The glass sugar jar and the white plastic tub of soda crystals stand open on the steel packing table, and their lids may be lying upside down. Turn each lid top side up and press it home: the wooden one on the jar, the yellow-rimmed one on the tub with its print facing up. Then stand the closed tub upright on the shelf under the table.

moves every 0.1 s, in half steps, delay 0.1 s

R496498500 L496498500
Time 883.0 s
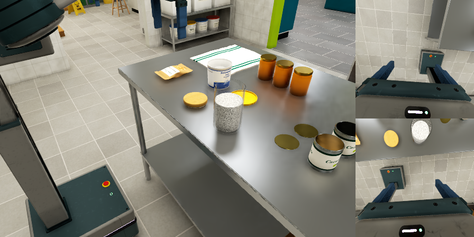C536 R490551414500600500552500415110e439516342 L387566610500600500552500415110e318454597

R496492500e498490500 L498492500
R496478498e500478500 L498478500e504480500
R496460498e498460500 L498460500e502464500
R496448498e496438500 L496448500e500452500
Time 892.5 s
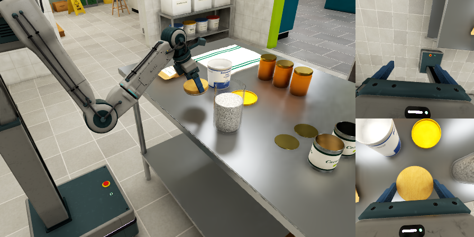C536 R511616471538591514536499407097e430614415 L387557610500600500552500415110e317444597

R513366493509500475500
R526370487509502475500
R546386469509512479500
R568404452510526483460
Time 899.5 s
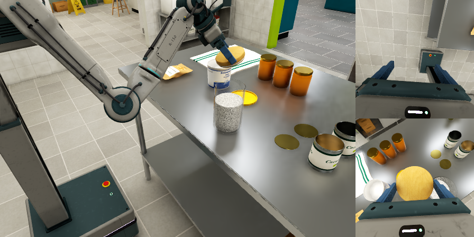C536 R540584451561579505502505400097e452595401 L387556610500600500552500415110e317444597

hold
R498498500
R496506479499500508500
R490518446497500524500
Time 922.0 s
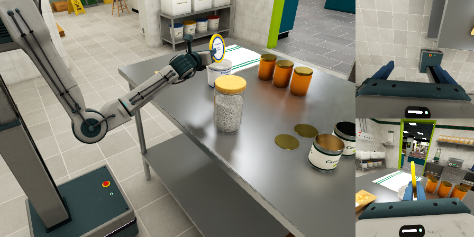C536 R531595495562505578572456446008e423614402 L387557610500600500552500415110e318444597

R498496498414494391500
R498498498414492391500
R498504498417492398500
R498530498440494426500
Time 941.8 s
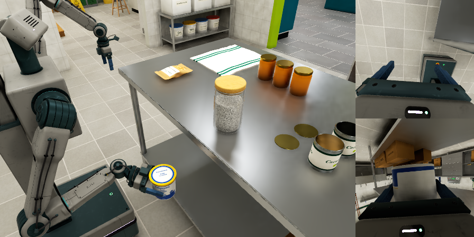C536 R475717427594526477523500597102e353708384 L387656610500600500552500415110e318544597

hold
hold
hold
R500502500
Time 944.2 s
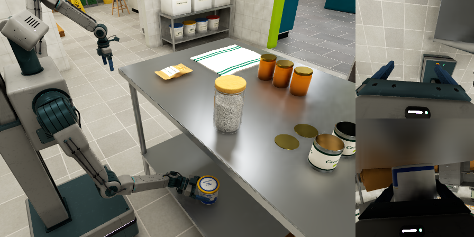C536 R532780465594526477523500597102e412720439 L387657610500600500552500415110e318544597

R524534515
R509526507
R502514502
hold
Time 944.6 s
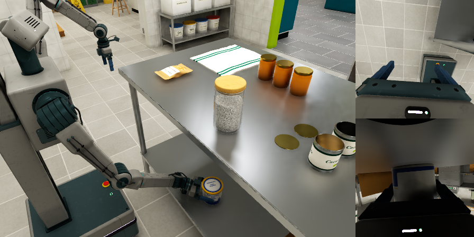C536 R535786467594525477523500597102e420717444 L387657610500600500552500415110e318544597

hold
hold
hold
R498500500500500502510
R498498500
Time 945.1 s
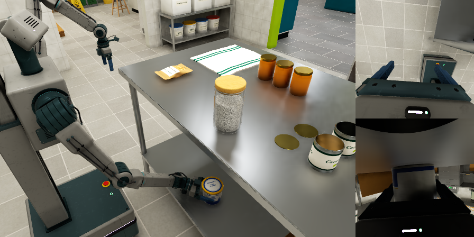C536 R535786467594525477523500597102e420717444 L387657610500600500552500415110e318544597

hold
hold
R500498498500500500500
R496496500
R479496504
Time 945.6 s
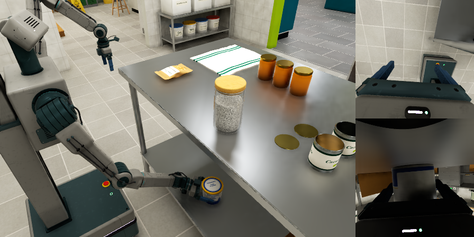C536 R535786468594526477523500597110e420717444 L387657610500600500552500415110e318544597

R457494509
R440494513
R432490516
R428486516
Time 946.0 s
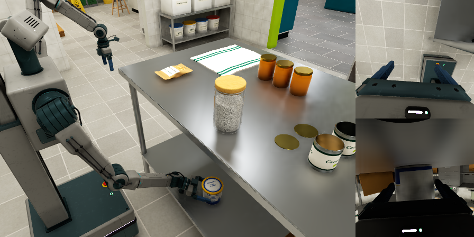C536 R528785469594526477523500597110e411720443 L387657610500600500552500415110e318544597

R419478519
R411466522
R407456521
R430462514
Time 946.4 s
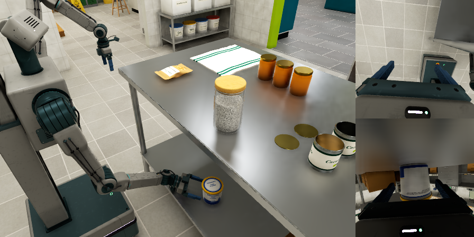C536 R515782472594526478523500597110e395723441 L387657610500600500552500415110e318544597

hold
R488490501
hold
hold
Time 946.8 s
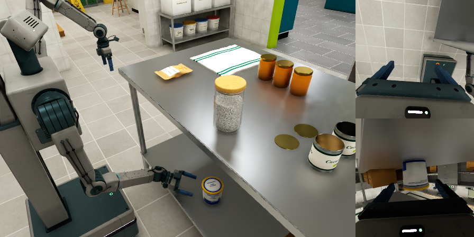C536 R508778474594526477523500597110e389723441 L387657610500600500552500415110e318544597

hold
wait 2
R502500500
R504500502
hold
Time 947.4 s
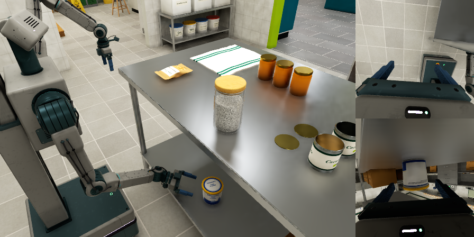C536 R508778474594526477523500597110e390723441 L387657610500600500552500415110e318544597

hold
hold
hold
hold
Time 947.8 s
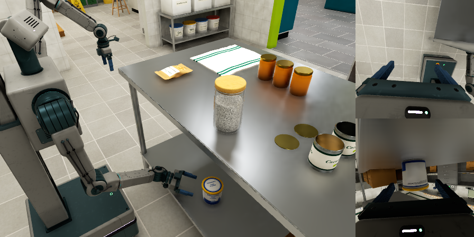C536 R509778474594526477523500597110e390723441 L387657610500600500552500415110e318544597

hold
hold
hold
hold
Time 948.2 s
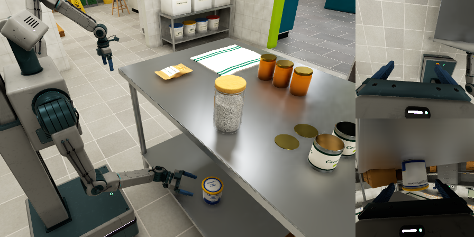C536 R509778474594526477523500597110e390723441 L387657610500600500552500415110e318544597

done
